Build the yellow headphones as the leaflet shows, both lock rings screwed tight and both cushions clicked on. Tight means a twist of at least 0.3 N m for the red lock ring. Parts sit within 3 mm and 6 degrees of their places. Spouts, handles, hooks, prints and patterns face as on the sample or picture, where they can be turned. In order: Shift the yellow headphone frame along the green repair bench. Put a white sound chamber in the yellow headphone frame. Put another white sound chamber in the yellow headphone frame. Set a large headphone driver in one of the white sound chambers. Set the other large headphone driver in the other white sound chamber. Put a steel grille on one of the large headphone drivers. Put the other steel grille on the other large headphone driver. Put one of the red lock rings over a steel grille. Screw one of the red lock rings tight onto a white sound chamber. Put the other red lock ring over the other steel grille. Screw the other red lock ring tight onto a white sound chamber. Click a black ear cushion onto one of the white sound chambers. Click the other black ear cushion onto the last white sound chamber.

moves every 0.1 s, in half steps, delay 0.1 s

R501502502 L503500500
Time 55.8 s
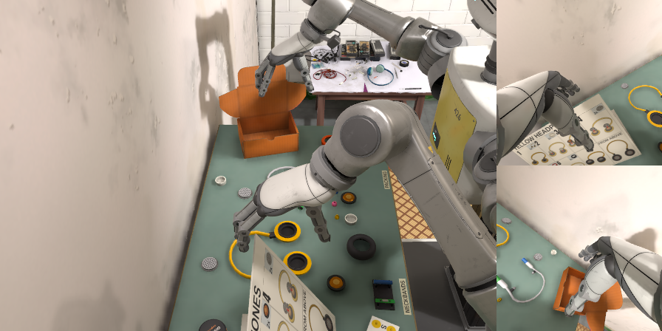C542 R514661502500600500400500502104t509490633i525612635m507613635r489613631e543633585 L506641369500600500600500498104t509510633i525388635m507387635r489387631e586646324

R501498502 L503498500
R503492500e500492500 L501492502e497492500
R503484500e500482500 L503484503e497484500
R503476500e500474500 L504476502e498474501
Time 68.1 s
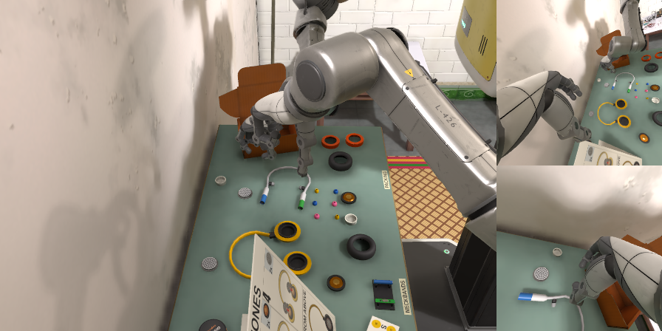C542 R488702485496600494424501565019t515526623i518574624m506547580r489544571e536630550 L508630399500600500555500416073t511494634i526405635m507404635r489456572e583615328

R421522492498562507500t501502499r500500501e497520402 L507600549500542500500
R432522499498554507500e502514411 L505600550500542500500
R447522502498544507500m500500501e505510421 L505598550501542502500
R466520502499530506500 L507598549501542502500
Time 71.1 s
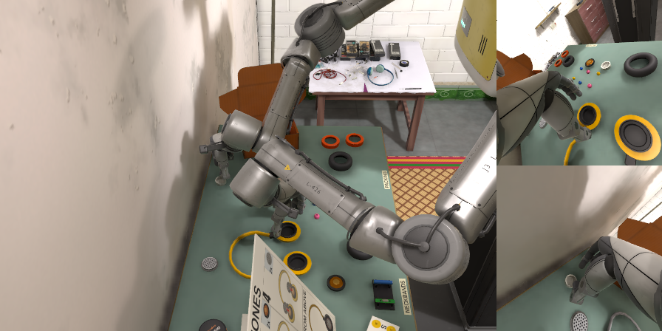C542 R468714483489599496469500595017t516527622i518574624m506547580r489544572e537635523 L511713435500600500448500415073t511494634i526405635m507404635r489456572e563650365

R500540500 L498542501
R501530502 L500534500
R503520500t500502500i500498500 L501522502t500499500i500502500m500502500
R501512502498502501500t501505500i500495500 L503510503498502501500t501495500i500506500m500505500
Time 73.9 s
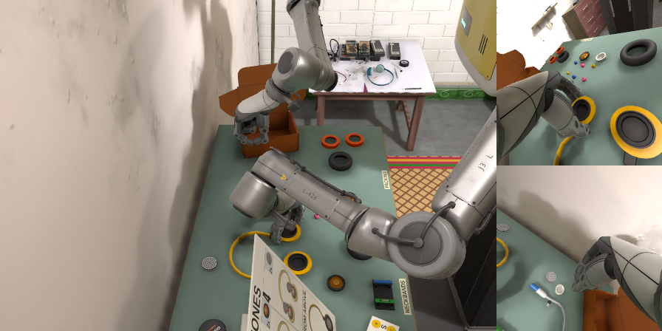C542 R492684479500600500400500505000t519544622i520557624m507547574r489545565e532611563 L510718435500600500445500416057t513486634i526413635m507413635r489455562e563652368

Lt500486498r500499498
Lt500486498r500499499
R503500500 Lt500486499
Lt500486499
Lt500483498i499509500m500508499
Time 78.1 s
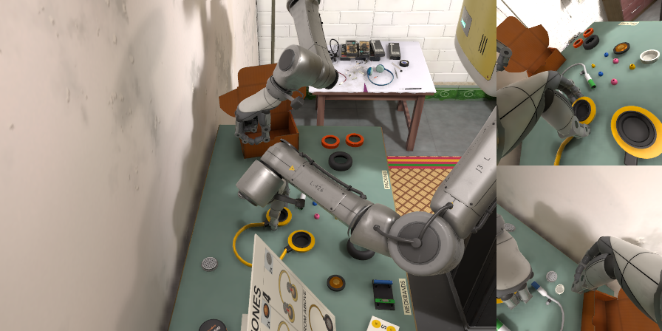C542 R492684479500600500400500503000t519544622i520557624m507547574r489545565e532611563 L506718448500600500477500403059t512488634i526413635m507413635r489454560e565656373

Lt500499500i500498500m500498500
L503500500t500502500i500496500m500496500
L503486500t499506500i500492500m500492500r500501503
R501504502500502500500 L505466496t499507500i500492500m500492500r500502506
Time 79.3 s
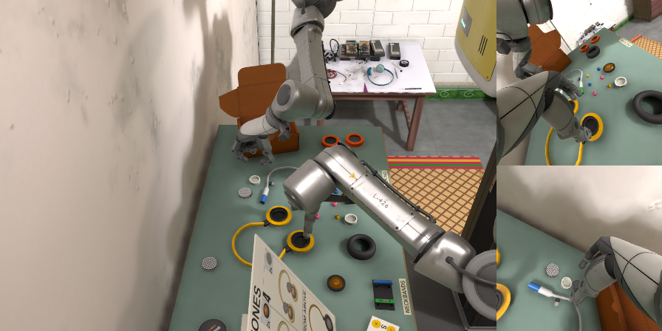C542 R491707482501600500406500534017t516528622i517574624m507547579r489543571e536628555 L525702427500600500509500400073t511494634i525405635m507405635r489457571e596653347

R501518504m500500501 L563494438499472498500
L552494450499476498500
L536496465500484500500
L525498477500490500500
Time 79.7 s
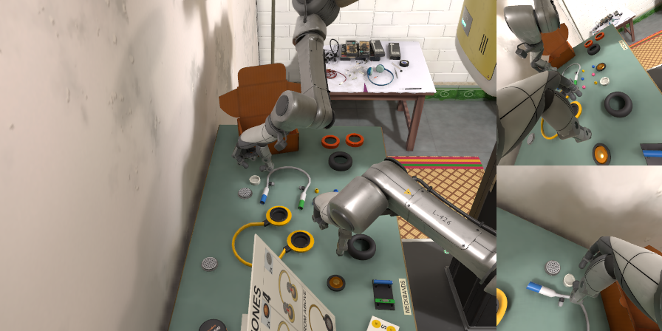C542 R491710482501600500407500537017t516527622i518574624m507547580r489543571e537629554 L538701414500600500529500404073t511494634i525405635m507405635r489457571e614649339

L514502489
hold
hold
hold
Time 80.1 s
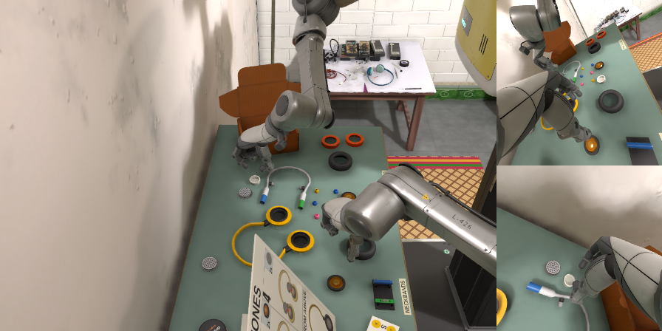C542 R491710482500600500407500537017t516527622i518574624m507547580r489543571e537629554 L540700412500600500531501405073t511494634i525405635m507405635r489457571e617648338

Li500499500m500501500
Lt499503501i498495501m499513498
Lt499509500i495489500m498533481
Lt498514499i493486499m500544457
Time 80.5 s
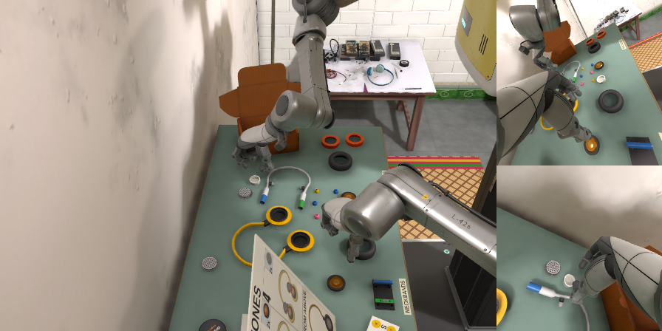C542 R491710482500600500407500537017t516527622i518574624m507547580r489543571e537629554 L540701412500600500531500405071t511498635i523398636m505422629r489457571e617648338

Lt498512498i493489498m501530453
Lm502512469
hold
Lm500501496
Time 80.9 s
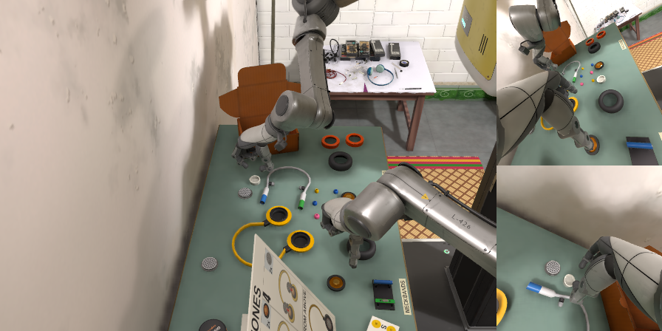C542 R491710482500600500407500537017t516527622i518574624m507547580r489543571e537629554 L540701412500600500531500405073t509510633i516387634m507453582r489457571e616648338

hold
R503508500 Lt501494501i500504501
R503522500 Lt501490501i500507501
R503534500 Lt502488501i500509501
R501540502 Lt502489500i500509500
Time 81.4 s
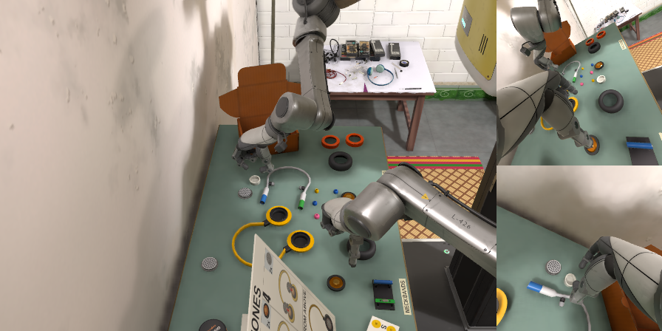C542 R491714482501600500407500537017t516527622i518574624m507547580r489543571e538632553 L540701412500600500531500405060t510500634i516395635m506453581r489457571e616648338

R501536502 Lt502490497i500510500
R501526502e503510495 Lt502490493i500510497
R501516502500502503500t500503500i500496500e501504494 Lt502490491i500510494
R501508502500504503500t501505500i501495500 Lt502490491i500510490
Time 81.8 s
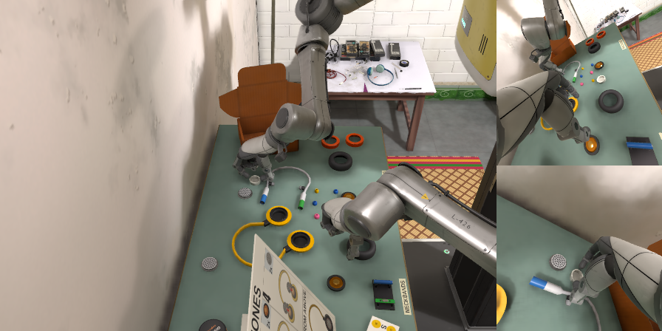C542 R491719482500600500407500537017t516528622i518574624m507547580r489543571e539635551 L540701412500600500531500405041t513487629i516408634m506453581r489457571e616648338

R503502500500504500500i501495500 Lt502490495i500509491
Rt500501500i500499500 Lt502492498i501509495
Rt500503499i500496498m500500499 Li501509498
Rt500504499i500494498m500500497r500501497 Li500504500
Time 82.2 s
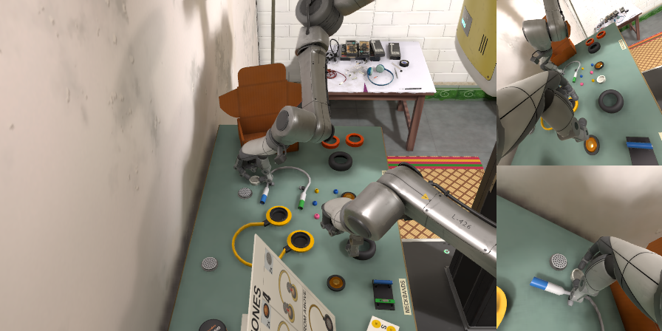C542 R491719482500600500408500539012t516531622i518571624m507547580r489543571e539635550 L540700412500600500531500405023t515476623i517421624m506453581r489457571e616648338

Rt500505499i501494498m500500496r500500497 Lt500498500i500504500
Rt500505499r500500497 Lt498507502i500501500
R503498503t500505499m500500497r500501497 Lt499501499i501507499m500500498r500500499
R503490503t500505499m500500497 L501500502t501496499i500501500m500500499r500500501
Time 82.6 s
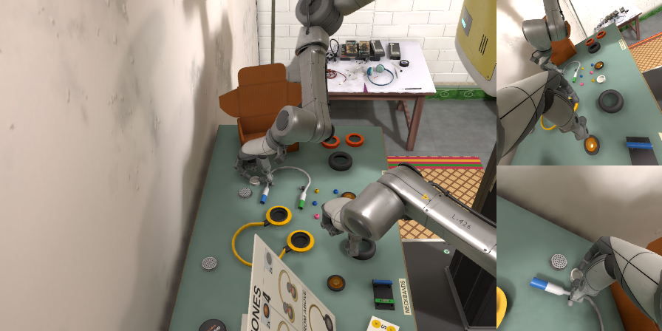C542 R491719482500600500408500539011t516531622i518569623m507547576r489544568e539635551 L540700412500600500531500405023t515478624i517425624m506453580r489457571e616648338

R502474499t500506498i500495498r500501498 Lt501493498i500502499r501500500
R503456495498498501500t501507498i501494498m500500497r500501497 Lt500499500i500498500m500500501r500500501
R515450475500490500500t500504499i500496499e486472501 Lt500499500i500499500
R531458446500480500500t500505499m500501498e482476481
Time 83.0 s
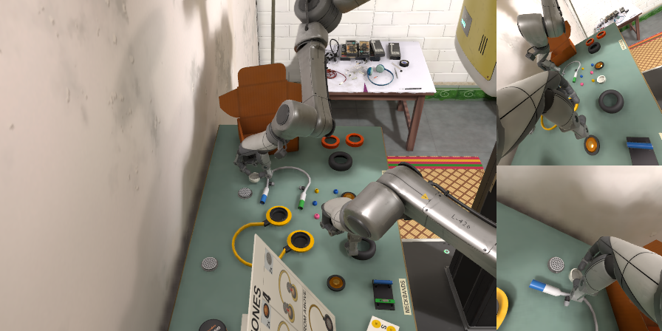C542 R491712481499600500407500538010t517531622i518569624m507547572r489545564e537631552 L540700412500600500531500405017t516473622i518427623m507453580r489457571e616648338

R545472422500470500500t500504499e485486463
R550488410500466500500t500504499e489496452
R548500414500468500500t500504499i501496498e492500449
R541508427500472500500t500504499
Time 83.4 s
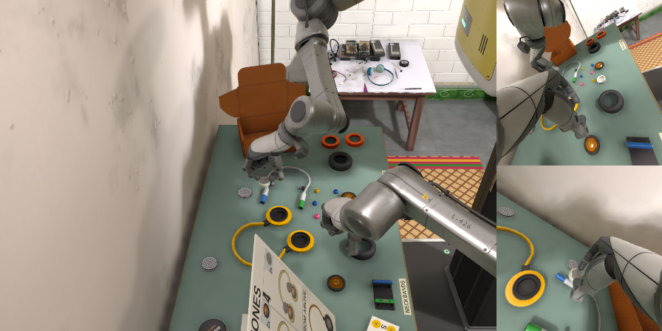C542 R500707464500600500401499517010t517532622i518569624m507548571r489546563e535630542 L540700412500600500531500405016t516472622i518426623m507453580r489457571e616648338

R531512446499478498500t500504499
R520520471499488498500t500504499
R508518488500494500500
R505508496t500504499
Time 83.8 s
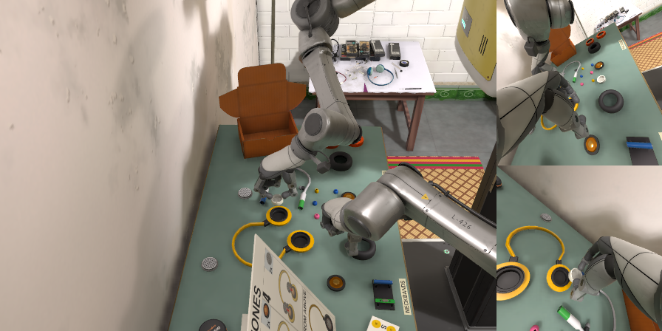C542 R506710454500600501400500503011t517532622i518569624m507548571r489546563e535632537 L540700412500600500531500405016t516472622i518426623m507453580r489457571e616648338

Rt500504499
Rt500504499
Rt500504499
hold
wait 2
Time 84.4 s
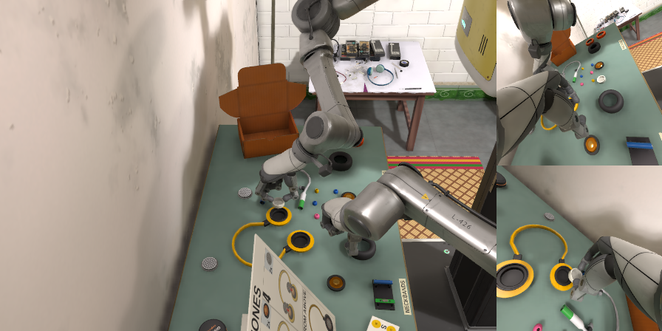C542 R506711453500600501400500502011t517532622i518569624m507548571r489546563e535632537 L540700412500600500531500405016t516472622i518426623m507453580r489457571e616648338

R501508489
R499514477497500500500
R502520480
R502522490e504508483
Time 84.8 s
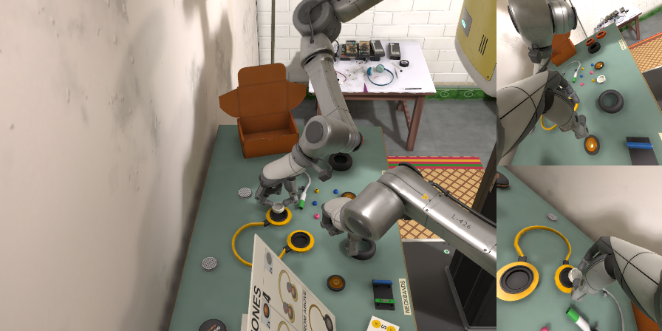C542 R506714449500600500400500502011t517532622i518569624m507548571r489546563e536634534 L540700412500600500531500405016t516472622i518426623m507453580r489457571e616648338

R502524499e504506489
R503520500t500503499i500497499
R504512502500504500500t500501500i500499500
R501504502500506500500t500499500i500501500
